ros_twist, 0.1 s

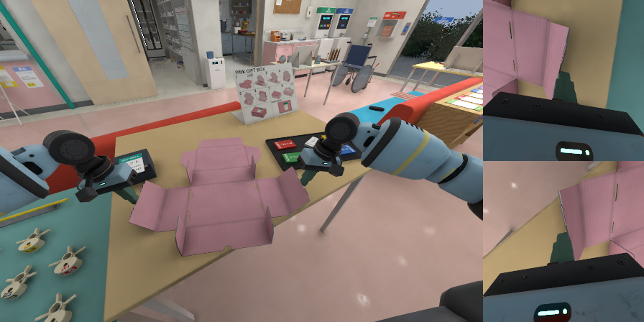R 540 -280 841, 1 24 -97, 3 97 24, 0. L 558 259 841, 0 -24 -97, 3 97 -24, 0. Base. Head -9 41. Camera 217 -14 1252, 74 -12 -66, -16 -99 0

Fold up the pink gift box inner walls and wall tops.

right_twist: {linear: {x: 0.001, y: 0.081, z: 0.047}, angular: {x: 0.00, y: 0.00, z: 0.00}}
right_gripper: {position: 0.000}
left_twist: {linear: {x: -0.004, y: -0.087, z: 0.050}, angular: {x: -0.01, y: -0.03, z: 0.03}}
left_gripper: {position: 0.000}
cmd_vel: {linear: {x: 0.000, y: 0.000}, angular: {z: 0.00}}
head: {pan: 0.00, tilt: 0.00}
